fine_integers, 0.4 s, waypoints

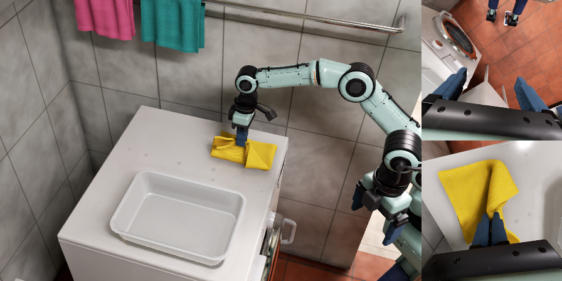R 318 -574 81, 9 9 -99, 73 67 13, 8. L 292 -54 279, 0 0 -100, 0 100 0, 94. Camera 906 341 1159, -33 -63 -71, -89 46 1
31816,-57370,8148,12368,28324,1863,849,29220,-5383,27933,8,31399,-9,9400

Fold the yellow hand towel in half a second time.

27660,-61379,4660,12658,29105,-1158,516,29237,-5395,27923,10,31399,-6,9400
